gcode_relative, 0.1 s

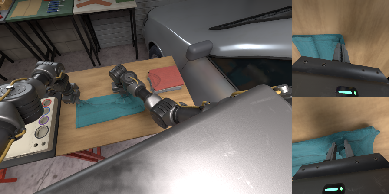R 565 -88 31, 0 0 -100, -21 -98 0, 24. L 634 189 38, 0 0 -100, 91 -41 0, 3. Base. Head -25 60. Camera 111 -28 754, 45 -21 -87, -42 -91 0

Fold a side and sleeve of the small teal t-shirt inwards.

T1 G91 G1 X-0.8 Y0.4 Z-0.1
T2 G91 G1 X0.1 Y0.0 Z1.4 A0.0 B0.0 C0.0 S0.0
